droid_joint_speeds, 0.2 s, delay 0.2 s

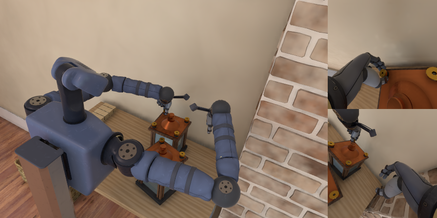R joints 109 86 -89 115 92 -68 11, 477 -366 1203, 5 2 -100, 94 34 6, 37, tips 15 21 125, 23 72 125, 6 73 125, -10 40 66, -21 39 59. L joints 89 -6 -92 67 51 -97 102, 615 -72 1074, 5 3 -100, -85 -52 -5, 22, tips 15 -28 124, 24 -65 125, 6 -66 125, -10 -40 66, -22 -39 60. Torso joints 782. Base. Camera -450 -606 1994, 71 36 -61, 51 -86 7

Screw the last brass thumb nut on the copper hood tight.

[0.01, -0.01, 0.01, -0.02, 0.02, -0.03, -0.01, 0.62, 0.000, 0.000, 0.000, 0.000, 0.000, 0.000, 0.000, 0.000, 0.000, 0.000, 0.000, 0.000, 0.000, 0.000, 0.000, 0.03, 0.66, 0.00, 0.53, 0.27, 1.36, -1.70, 0.98, 0.016, -0.147, -0.070, -0.009, 0.076, -0.025, -0.005, 0.076, -0.036, 0.000, 0.000, -0.010, 0.002, -0.003, -0.014, -0.012, 0.000, 0.000, 0.00]
